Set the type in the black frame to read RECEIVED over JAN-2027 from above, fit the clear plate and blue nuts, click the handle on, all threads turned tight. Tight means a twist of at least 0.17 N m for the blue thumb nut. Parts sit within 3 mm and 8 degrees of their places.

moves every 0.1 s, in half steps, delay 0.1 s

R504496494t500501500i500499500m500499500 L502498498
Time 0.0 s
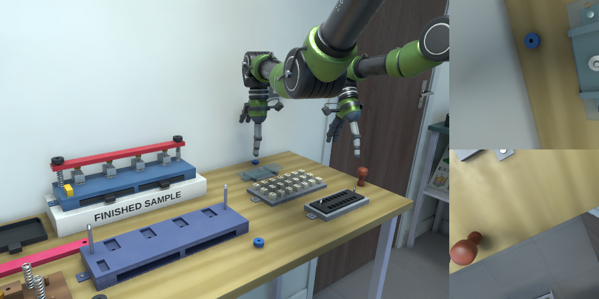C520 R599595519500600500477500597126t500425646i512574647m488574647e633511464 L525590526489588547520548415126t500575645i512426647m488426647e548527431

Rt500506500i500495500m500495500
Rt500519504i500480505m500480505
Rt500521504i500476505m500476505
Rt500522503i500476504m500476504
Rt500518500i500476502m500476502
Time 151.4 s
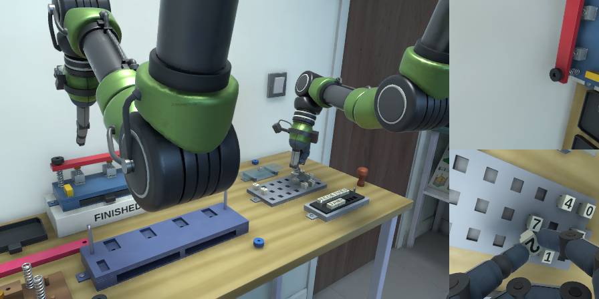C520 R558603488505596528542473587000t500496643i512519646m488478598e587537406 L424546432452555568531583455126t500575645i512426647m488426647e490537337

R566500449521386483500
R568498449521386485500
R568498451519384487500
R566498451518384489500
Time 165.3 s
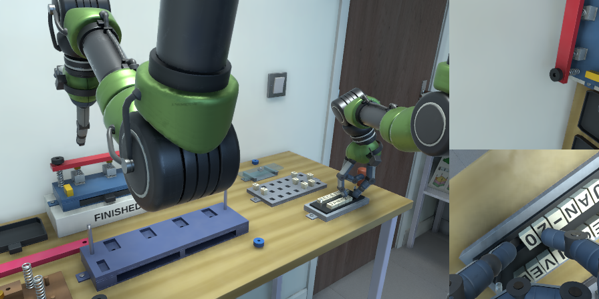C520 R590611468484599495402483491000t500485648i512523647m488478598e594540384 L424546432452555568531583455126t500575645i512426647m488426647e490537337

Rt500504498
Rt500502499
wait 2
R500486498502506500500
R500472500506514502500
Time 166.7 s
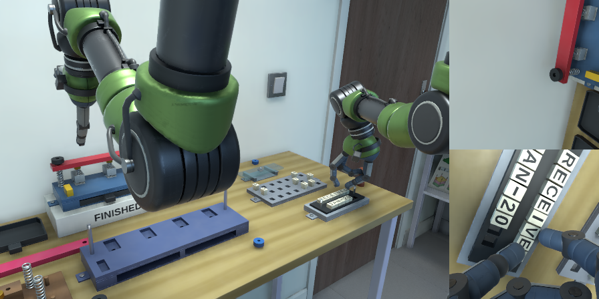C520 R587607474483597516412477543000t500492645i512521647m488478598e594540387 L424547432452555568531583455126t500575645i512426647m488426647e490537338

R474498541503606520500
R472498545499610520500
R472500547495612522500
R472498547491614522500
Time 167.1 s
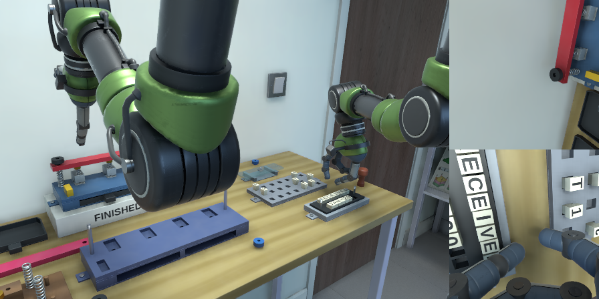C520 R583607481486595529454468583000t500492645i512521647m488478598e593539394 L424546432452555568531583455126t500575645i512426647m488426647e490537337

R470498547489614523500
R470498547487614523500
R472498547483612521500
R472498545481610519500
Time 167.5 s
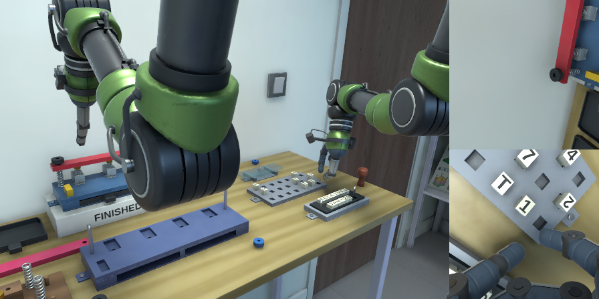C520 R578607490494595530518471594000t500492645i512521647m488478598e592538404 L424546432452555568531583455126t500575645i512426647m488426647e490537337

R474496543479604517500
R476496541479600513500
R478496537480592511500
R479498531482586507500
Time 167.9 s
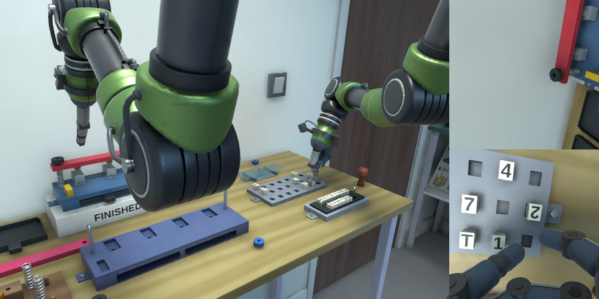C520 R573607497501598521571485569000t500492645i512521647m488478598e592535413 L424546432452555568531583455126t500575645i512426647m488426647e490537337

R483502525484576505500
R487506521488564505500
R491514512488550503500
R494520506490536500500
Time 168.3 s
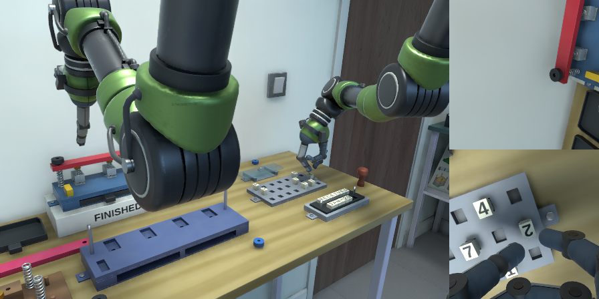C520 R570607502505599509595493531000t500492645i512521647m488478598e591533418 L424546432452555568531583455126t500575645i512426647m488426647e490537337

R498516502494522500500
hold
hold
R500498498
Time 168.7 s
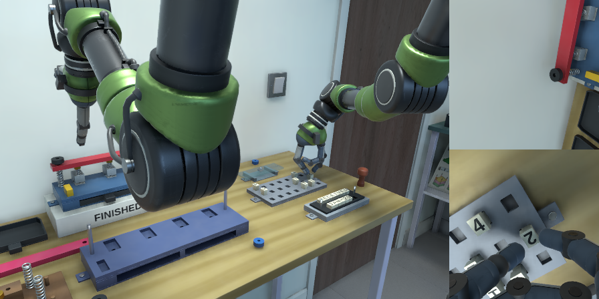C520 R570610503505600504599494516000t500492645i512521647m488478598e591532420 L424546432452555568531583455126t500575645i512426647m488426647e490537337

hold
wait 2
R502502498
R502508498
R502512498
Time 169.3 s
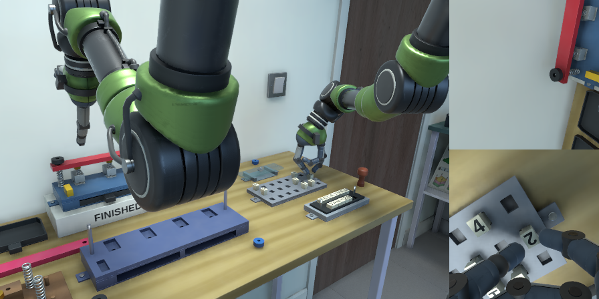C520 R570611503505600504599494515000t500492645i512521647m488478598e591532420 L424546432452555568531583455126t500575645i512426647m488426647e490537337

R500512498
R500510498
R500508498
hold
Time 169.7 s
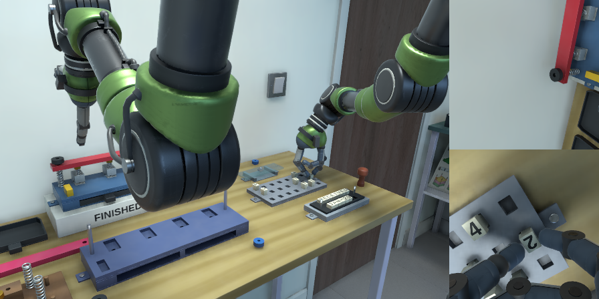C520 R570613503505600504599494515000t500492645i512521647m488478598e591532421 L424546432452555568531583455126t500575645i512426647m488426647e490537337

hold
hold
R500498498
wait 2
Rt500504498i500497500
hold
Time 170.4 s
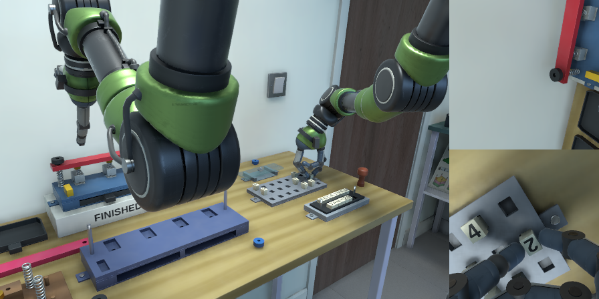C520 R570614503505600504599494515000t500492645i512521647m488478598e591531421 L424546432452555568531583455126t500575645i512426647m488426647e490537337

hold
Rt500503499i500496500
Ri500494499
Rt500504499i500493499
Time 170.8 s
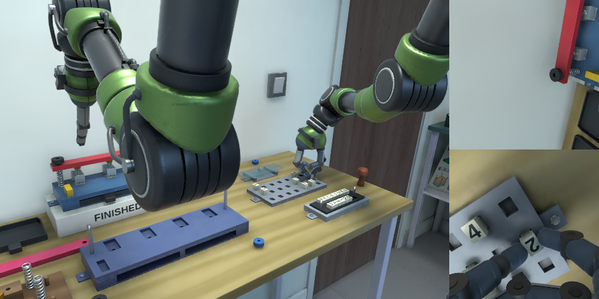C520 R570614503505600504599494515000t500494644i512520647m488478598e591531421 L424546432452555568531583455126t500575645i512426647m488426647e490537337

Rt500505498i500491498
Ri500491497
Rt500506497i500490496
hold
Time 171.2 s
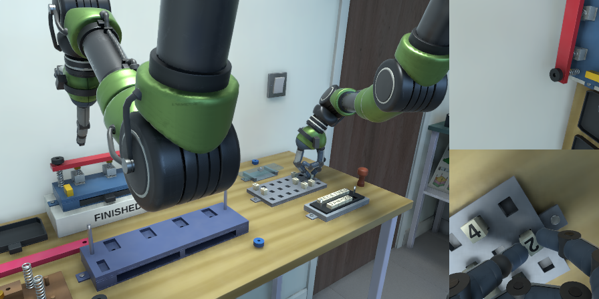C520 R570614503505600504599494515000t500495644i512519647m488478598e591531421 L424546432452555568531583455126t500575645i512426647m488426647e490537337

hold
R500472498502500500500
R500448496
R502436496504492500500
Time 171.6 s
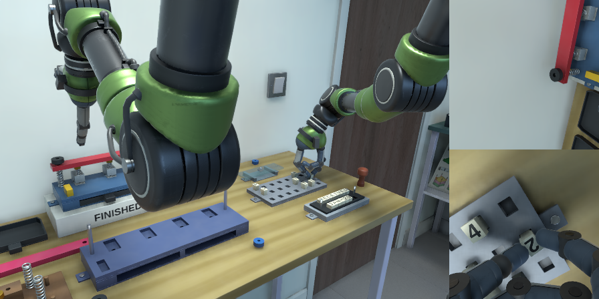C520 R570613503505600504599494515000t500495644i512518647m488478598e591532421 L424546432452555568531583455126t500575645i512426647m488426647e490537337

R504444492504482498500
R505462488506466496500
R509478484506454492500
R513490477508440490500
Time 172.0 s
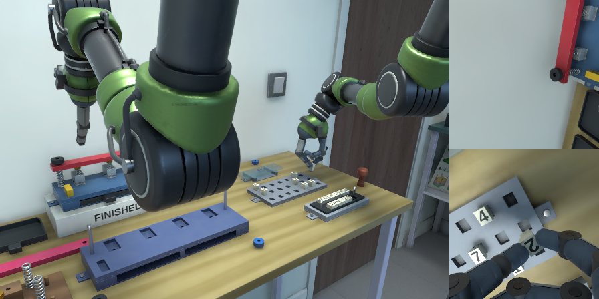C520 R570604503506600507597493523000t500495644i512518647m488478598e591533418 L424546432452555568531584455126t500575645i512426647m488426647e490537337

R519496473509428488500
R522498465513418485500
R526500461515410483500
R530500455517404481500
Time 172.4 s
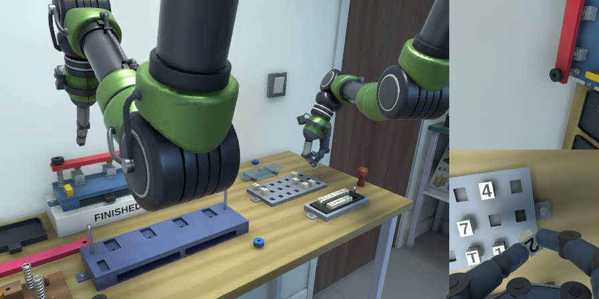C520 R573603499508598516581484557000t500495644i512518647m488478598e591534415 L424547432452555568531583455126t500575645i512426647m488426647e490537337

R532500452517398479500
R534498448519392479500
R536498448519388481500
R539498446519384483500
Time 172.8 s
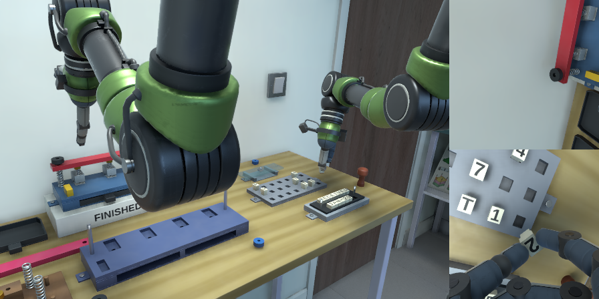C520 R578603492505595530535470589000t500495644i512518647m488478598e591537405 L424546432452555568531583455126t500575645i512426647m488426647e490537337

R540500448519384485500
R540500448517384487500
R540500448516384491500
R540498450514386493500
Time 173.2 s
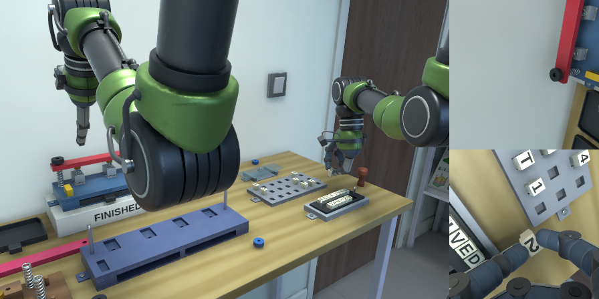C520 R584603485490591540472459587000t500495644i512518647m488478598e593540391 L424546432452555568531583455126t500575645i512426647m488426647e490537337

R538498452512388497500
R536500456508394500500
R532500460506400502500
R528500467502408504500
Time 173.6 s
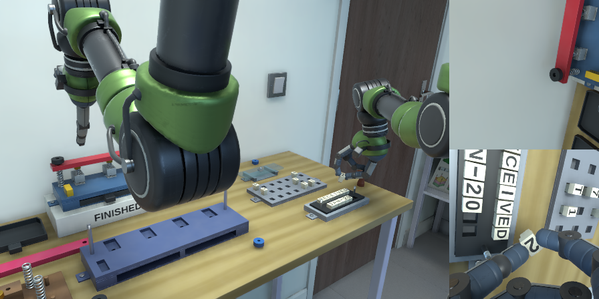C520 R590603477467589532426455550000t500495644i512518647m488478598e594540381 L424546432452555568531583455126t500575645i512426647m488426647e490537338

R527500471502418504500
R521506477500428506500
R517512481498438506500
R511520487498454504500
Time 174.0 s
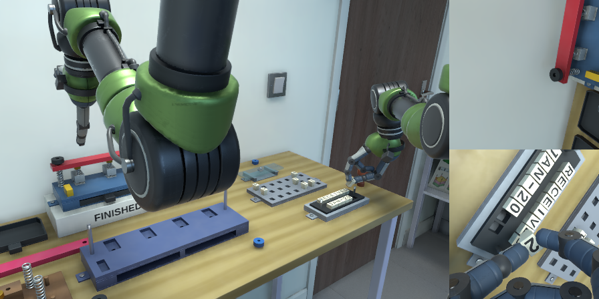C520 R594603472453587514413452508000t500495644i512518647m488478598e594540380 L424546432452555568531583455126t500575645i512426647m488426647e490537338

R506524492498470502500
R502518496498484500500
hold
R502502498
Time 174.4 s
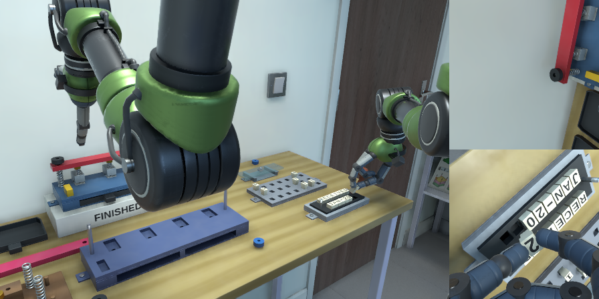C520 R595607470450586502414450490000t500495644i512518647m488478598e594540382 L424546432452555568531583455126t500575645i512426647m488426647e490537338

hold
R500500498500500502500
R500498498
hold
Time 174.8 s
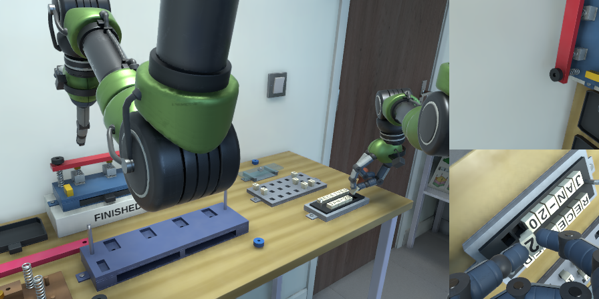C520 R595607470450586501414450489000t500495644i512518647m488478598e594540383 L424546432452555568531583455126t500575645i512426647m488426647e490537338

hold
R502506498498498504500
R504514498498498508500
R504518498498498508500
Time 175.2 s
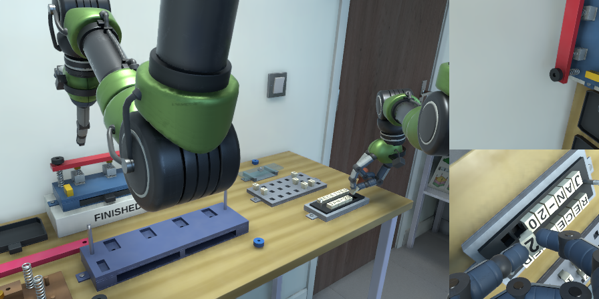C520 R595608470448586500415449489000t500495644i512518647m488478598e595540383 L424546432452555568531583455126t500575645i512426647m488426647e490537338

R502516500
R502512500
R502506498
R504504496
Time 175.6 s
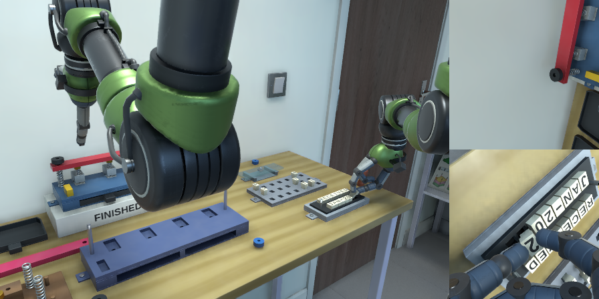C520 R596610470446584500417446489000t500495644i512518647m488478598e595540385 L424546432452555568531583455126t500575645i512426647m488426647e490537338

R504502496
R502500498498500490500
R498498498497500478500
R492498500494500464500
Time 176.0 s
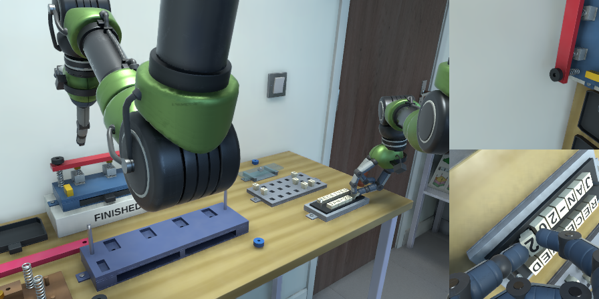C520 R596611470448585499415448489000t500495644i512518647m488478598e595540385 L424546432452555568531583455126t500575645i512426647m488426647e490537338

R488498501492500456500
R484498503492500452500
R484498503492500452500
R488500501494500466500
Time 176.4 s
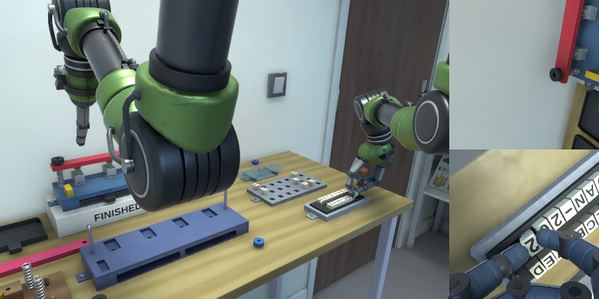C520 R594611470470595495405470491000t500495644i512518647m488478598e594540386 L424546432452555568531583455126t500575645i512426647m488426647e490537338

hold
R498498498500500494500
R500498498
hold
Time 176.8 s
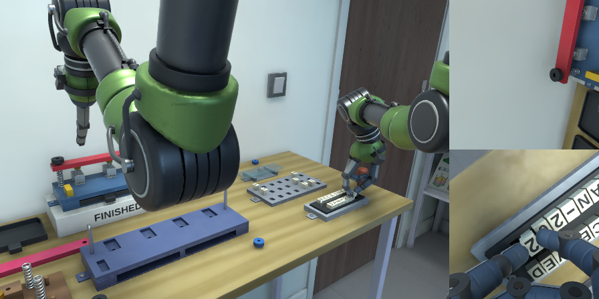C520 R594611470481598493402481492000t500495644i512518647m488478598e594540387 L424546432452555568531583455126t500575645i512426647m488426647e490537337

hold
Rt500495502i500503500
Rt500492503i500505500
Rt500490504i500506500
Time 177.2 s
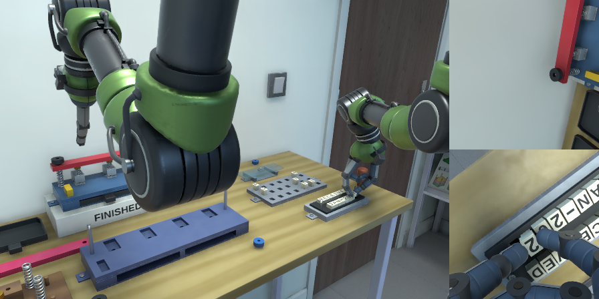C520 R594611470481598493402481492000t500493644i512520647m488478598e594540387 L424546432452555568531583455126t500575645i512426647m488426647e490537337

Rt500494503i500503500
Rt500501500i500499500
Rt500505498
hold
Rt500504498
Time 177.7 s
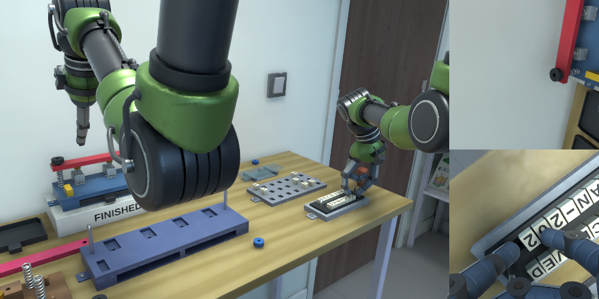C520 R594611471481598493402481492000t500489647i512522647m488478598e594540387 L424546432452555568531583455126t500575645i512426647m488426647e490537337

hold
hold
R502484498
R500470498
R494464502500500498500
